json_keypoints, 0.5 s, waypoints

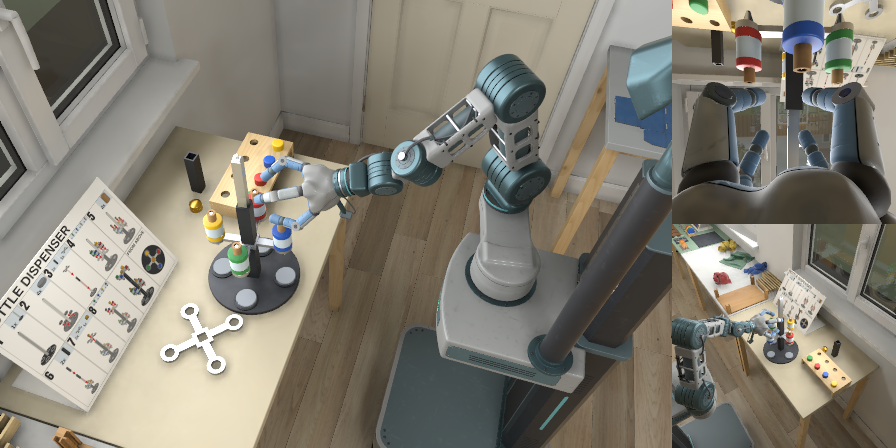R 577 38 295, 89 13 -43, 19 75 63, 70, tips 0 -44 157, 45 0 158, 0 44 157, -45 0 158. Base. Camera 219 819 1281, 16 -60 -78, -96 -29 2
{"arm": {"points": [469.6, 22.0, 346.5, 567.9, 4.3, 266.3, 585.3, 71.6, 322.9], "thumb": [0.0, -44.4, 157.4], "index": [45.0, 0.0, 157.6], "middle": [0.0, 44.2, 157.2], "ring": [-44.9, 0.0, 157.6]}, "base": [0.0, 0.0, 0.000]}

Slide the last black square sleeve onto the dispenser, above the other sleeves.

{"arm": {"points": [510.1, -74.5, 435.3, 614.4, -104.9, 367.5, 620.9, -21.6, 399.1], "index": [45.5, 0.0, 156.9], "middle": [0.0, 44.0, 157.2], "ring": [-45.7, 0.0, 156.9]}, "base": [-0.1, 0.0, 0.000]}
